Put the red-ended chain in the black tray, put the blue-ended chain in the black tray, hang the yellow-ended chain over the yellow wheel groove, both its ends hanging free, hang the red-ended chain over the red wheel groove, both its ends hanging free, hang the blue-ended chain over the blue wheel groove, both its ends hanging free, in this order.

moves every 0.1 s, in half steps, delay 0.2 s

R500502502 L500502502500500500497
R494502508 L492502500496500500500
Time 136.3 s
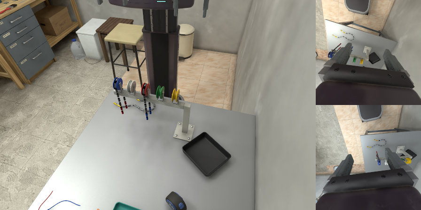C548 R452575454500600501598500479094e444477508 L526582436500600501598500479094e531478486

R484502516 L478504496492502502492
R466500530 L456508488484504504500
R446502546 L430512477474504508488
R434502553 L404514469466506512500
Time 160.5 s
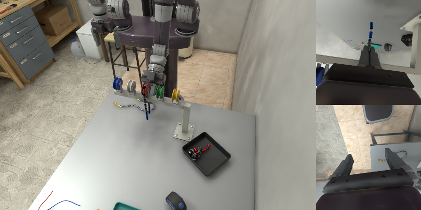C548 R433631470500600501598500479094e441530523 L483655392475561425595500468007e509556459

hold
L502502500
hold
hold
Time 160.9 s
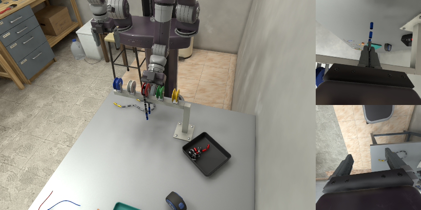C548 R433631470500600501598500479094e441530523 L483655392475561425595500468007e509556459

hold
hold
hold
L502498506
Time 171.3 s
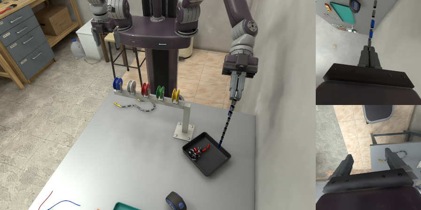C548 R433631470500600501598500479094e441530523 L552610351476547415596500472007e549548458

hold
hold
hold
hold
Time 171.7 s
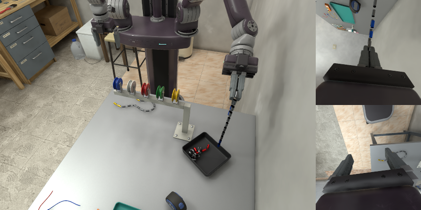C548 R433631470500600501598500479094e441530523 L552610351476547415596500472007e549548458

L498508502
L500516502
L500530502
L500542500
L494548494
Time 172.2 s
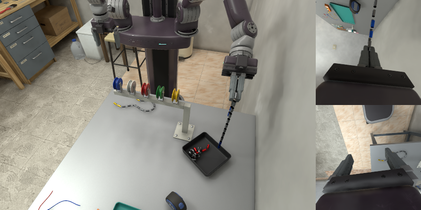C548 R433631470500600501598500479094e441530523 L552613351476547415596500472007e549549457

L486548490
L476542484502502500500
L468536480502504500500
L462536476
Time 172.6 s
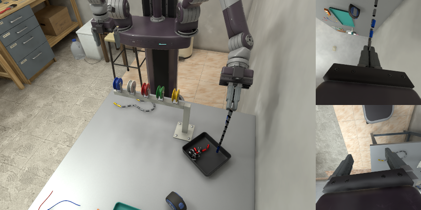C548 R433631470500600501598500479094e441530523 L550623349475547415596500472007e549555451

L458540474502504498500
L458546472502504498500
L460550472502504500500
L468554476500504500500
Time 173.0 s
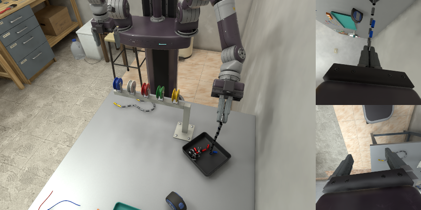C548 R433631470500600501598500479094e441530523 L541633342473549417595500469007e546562444

L478558480500504498500
L490564484
L500566488500502500500
L506568490
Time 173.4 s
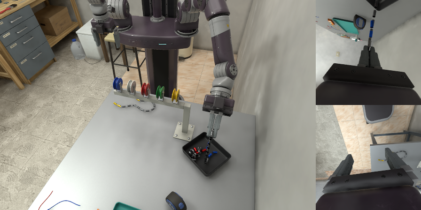C548 R433631470500600501598500479094e441530523 L536644337471550418594500466007e545573437

L510568492502502500500
L510566496
L508564502500502498500
L506560510500504498500
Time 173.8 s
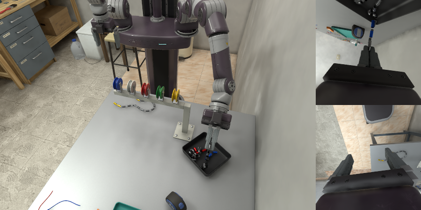C548 R433631470500600501598500479094e441530523 L537659335469551420594501465007e547585433

L504556514502504500500
L504552516502502500500
L504542516502502498500
L502528512
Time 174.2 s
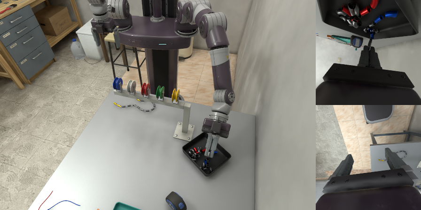C548 R433631470500600501598500479094e441530523 L538672337467552421593500462007e548594431

L500518510
L500510506500502500500
hold
L498500502
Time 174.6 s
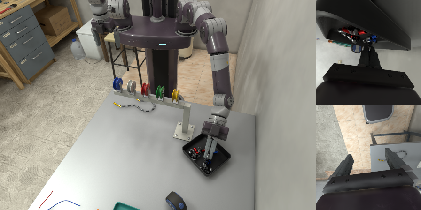C548 R433631470500600501598500479094e441530523 L539677339467553422592500461007e549597431

hold
hold
hold
L500500502500500500515
hold
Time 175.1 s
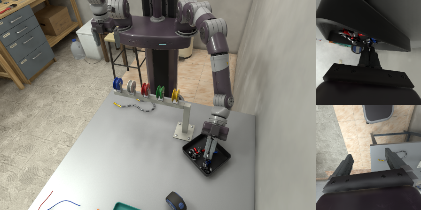C548 R433631470500600501598500479094e441530523 L539678339467553422592500461007e549597431

hold
hold
hold
hold
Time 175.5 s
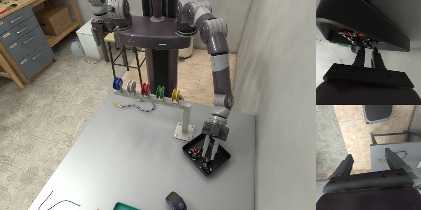C548 R433631470500600501598500479094e441530523 L539678339467553422592500461022e549597431

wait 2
L498492502
L498484504
L500476516
L500470532500502498500
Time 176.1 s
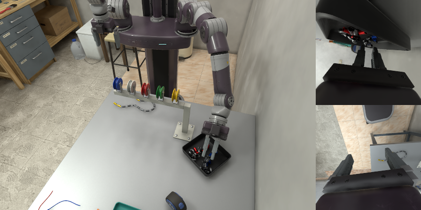C548 R433631470500600501598500479094e441530523 L539676339467553422592500461022e549595431

L500470556500504496500
L501478582502508496503
L503488608502510496500
L503498624502512494500
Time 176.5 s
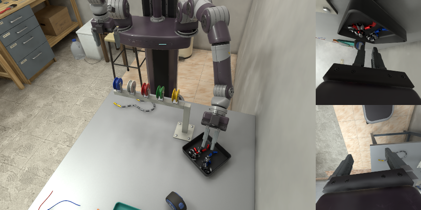C548 R433631470500600501598500479094e441530523 L539670351466554423591498458025e550583435

Re500502502 L497504630502514492500e518446532
L485508628504516490503
L465512616506520486500
L443514603506524480500
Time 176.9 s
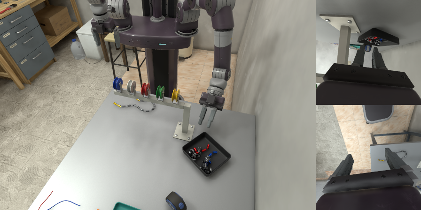C548 R433631470500600501598500479094e441530523 L538670381462558428586492449028e554572443

L417518589510522464500
L397520579512518448503
L387520577514522446500
L385520577516530452500
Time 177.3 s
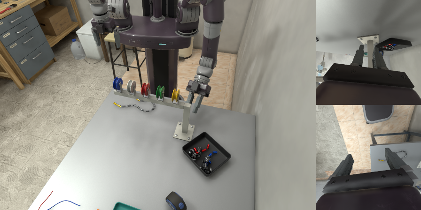C548 R433631470500600501598500479094e441530523 L523673397470571437574476437031e539564447

L385520573516536460500
L387518569518542466500
L392510555522544474500
L392504543526544478503
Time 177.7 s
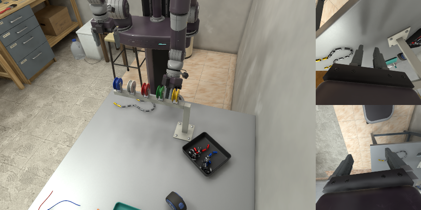C548 R433631470500600501598500479094e441530523 L495677415481587455540465415031e514560454

L394494525530542478500
L400486511530538478500
L410486501530532478500
L416492499528528480500
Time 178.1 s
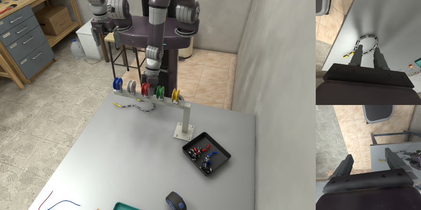C548 R433631470500600501598500479094e441530523 L476675419486596477512479403034e502558459

L440500495522520486500
L462510496516514492500
L482516496512506502500
L494516498508502508500
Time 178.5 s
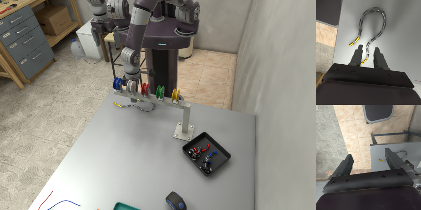C548 R432631470500600501598500479094e441530523 L462675419496600496494496400034e493565456

L500510500504500508500
L502504500
hold
hold
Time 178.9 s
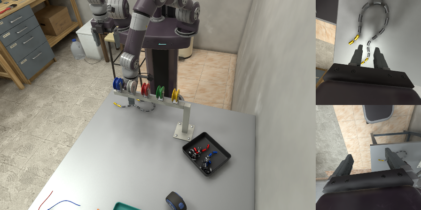C548 R433631470500600501598500479094e441530523 L461677418491600501493500400034e493567454

hold
hold
hold
L504502500
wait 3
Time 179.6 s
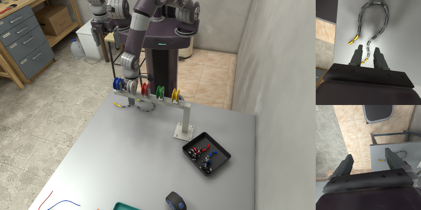C548 R433631470500600501598500479094e441530523 L461677418491600500493500400034e493567454

L504508502
L504516502
L506526502
L506532500
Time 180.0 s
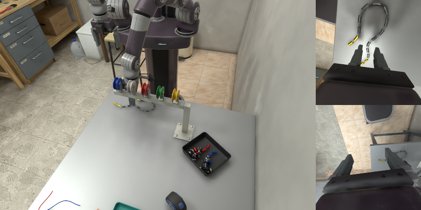C548 R433631470500600501598500479094e441530523 L462679418491600501493500400034e493568454

L504534500
L502530502
L502522502
L502514502
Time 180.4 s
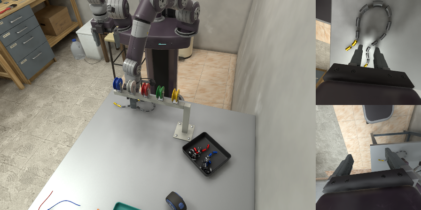C548 R433631470500600501598500479094e441530523 L462686418491600501493500400034e492573451

hold
hold
hold
L502506500
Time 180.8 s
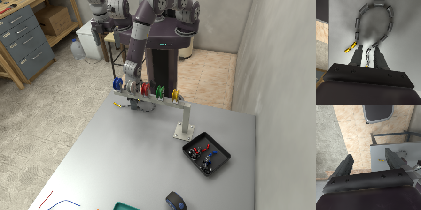C548 R433631471500600501598500479094e441530523 L462686418491600501493500400034e492574451

L502504500500500500465
hold
hold
hold
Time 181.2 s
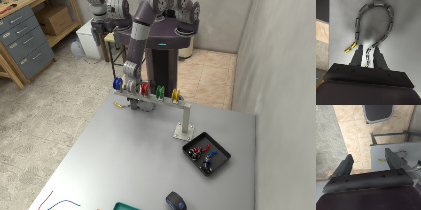C548 R433631471500600501598500479094e441530523 L462686419492600501493501400007e492574451

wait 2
L502500500
L502492500
L504482500498498502500
L508474498498496502500
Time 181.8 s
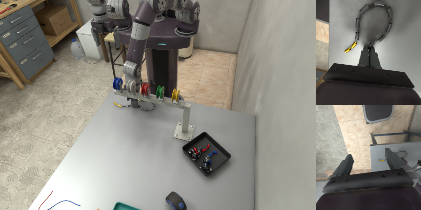C548 R433631470500600501598500479094e441530523 L462686418491600501493500400007e492573451

L516466496498490502500
L524456490498486504500
L532448486498480506500
L538442482496474508500
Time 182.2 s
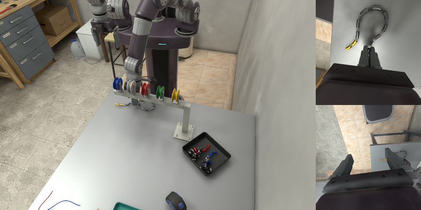C548 R433631470500600501598500479094e441530523 L465679417490599498499498400007e496566453

L546436478494470510500
L552432474492464512500
L560428471492458512500
L566430469492454514500
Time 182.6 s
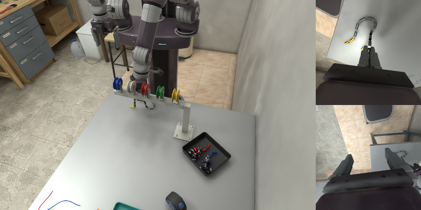C548 R433631470500600501598500479094e441530523 L474666412483598492520495402007e507555457

L568428467492452516500
L570430467492452514500
L570430465490450514500
L570428465490450514500
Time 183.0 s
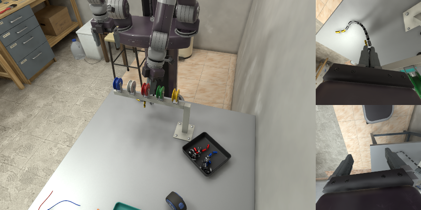C548 R433631470500600501598500479094e441530523 L488650405477595479553493415007e519545465

L566428469490456514500
L560428471492460512500
L552428472492464510500
L544430474492468508500
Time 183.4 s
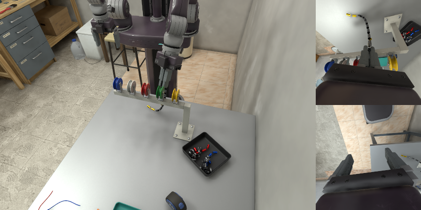C548 R433631470500600501598500479094e441530523 L502633397477590464580496440007e527538473

L536430476494474508500
L528428478494478506500
L520430484496484504500
L512432488496490502500
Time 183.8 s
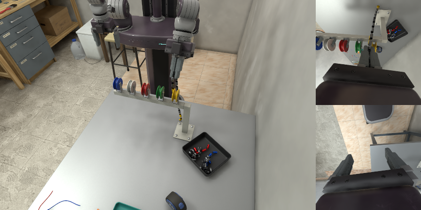C548 R433631470500600501598500479094e441530523 L511618392480587455591499459007e530535479

L504438490496494502500
L500444494
L498450494498498500500
L498458496
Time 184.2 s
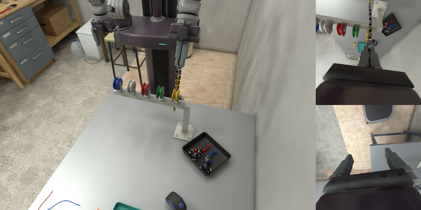C548 R433631470500600501598500479094e441530523 L513603389482585451594500466007e531533483

L498468498500498502500
L500476498
L500484498498500500500
L500492500
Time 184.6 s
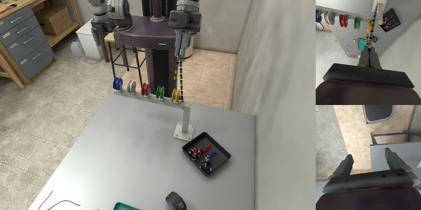C548 R433631470500600501598500479094e441530523 L513593387482585450594500467007e531532484

L498496502
hold
L500500502
hold
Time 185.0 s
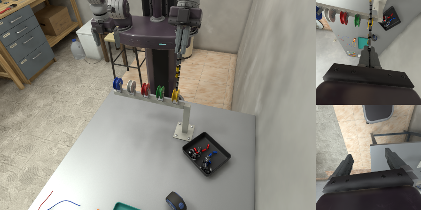C548 R433631470500600501598500479094e441530523 L513592387483585450594500467007e531532484

hold
hold
hold
hold
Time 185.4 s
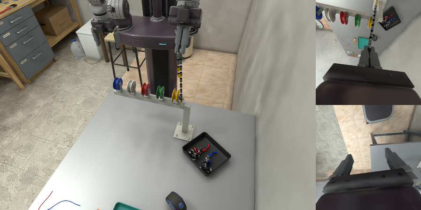C548 R433631470500600501598500479094e441530523 L513592387483585450594500467007e531532484

hold
hold
hold
hold
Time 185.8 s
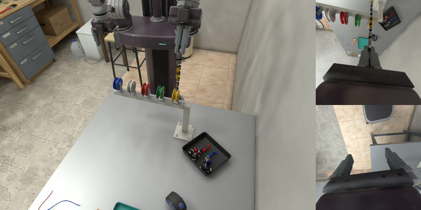C548 R433631470500600501598500479094e441530523 L513592387483585450594500467007e531532484

hold
hold
hold
hold
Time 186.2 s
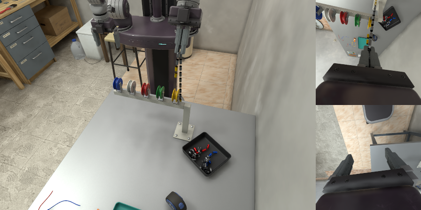C548 R433631470500600501598500479094e441530523 L513592387483585450594500467007e531532484

hold
hold
hold
hold
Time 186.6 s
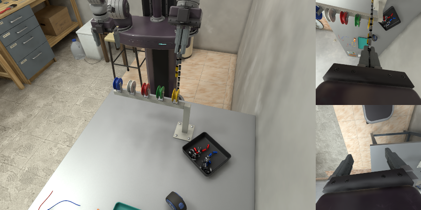C548 R433631470500600501598500479094e441530523 L513592387483585450594500467007e531532484

hold
hold
hold
hold
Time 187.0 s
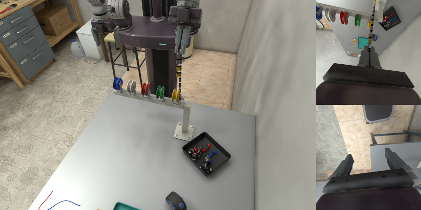C548 R433631470500600501598500479094e441530523 L513592387483585450594500467007e531532484

hold
hold
hold
hold
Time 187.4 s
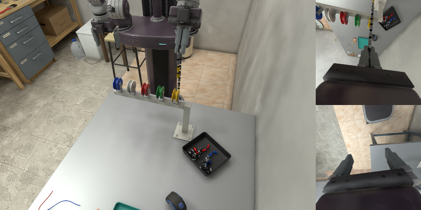C548 R433631470500600501598500479094e441530523 L513592387483585450594500467007e531532484

hold
hold
hold
hold
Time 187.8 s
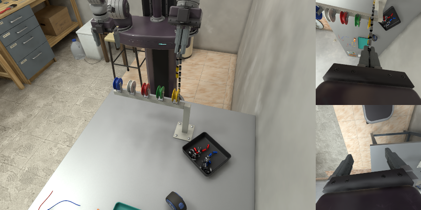C548 R433631470500600501598500479094e441530523 L513592387483585450594500467007e531532484

hold
hold
hold
hold
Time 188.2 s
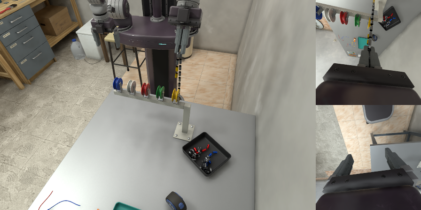C548 R433631470500600501598500479094e441530523 L513592387483585450594500467007e531532484

hold
hold
hold
hold
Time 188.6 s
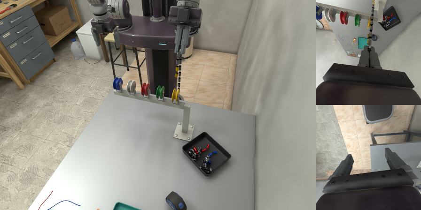C548 R433631470500600501598500479094e441530523 L513592387483585450594500467007e531532484

hold
hold
hold
hold
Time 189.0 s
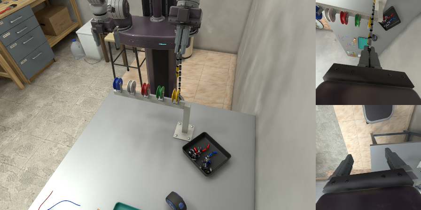C548 R433631470500600501598500479094e441530523 L513592387483585450594500467007e531532484

hold
hold
hold
hold
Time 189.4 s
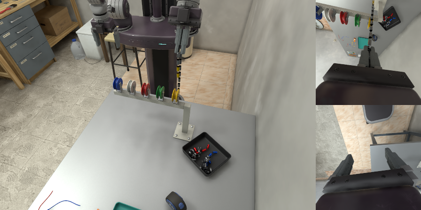C548 R433631470500600501598500479094e441530523 L513592387483585450594500467007e531532484

hold
hold
hold
hold
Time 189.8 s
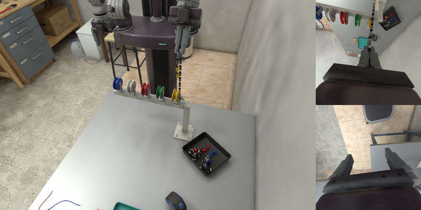C548 R433631470500600501598500479094e441530523 L513592387483585450594500467007e531532484

hold
hold
hold
hold
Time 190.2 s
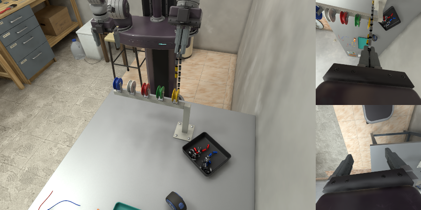C548 R433631470500600501598500479094e441530523 L513592387483585450594500467007e531532484

hold
hold
hold
hold
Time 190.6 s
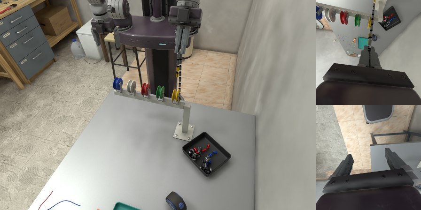C548 R433631470500600501598500479094e441530523 L513592387483585450594500467007e531532484

hold
hold
hold
hold
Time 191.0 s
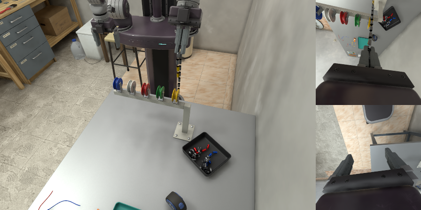C548 R433631470500600501598500479094e441530523 L513592387483585450594500467007e531532484

hold
hold
hold
hold
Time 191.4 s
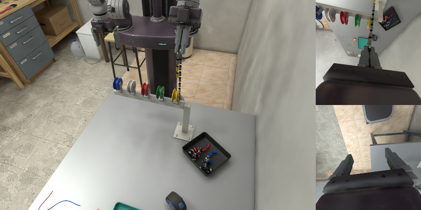C548 R433631470500600501598500479094e441530523 L513592387483585450594500467007e531532484

hold
hold
hold
hold
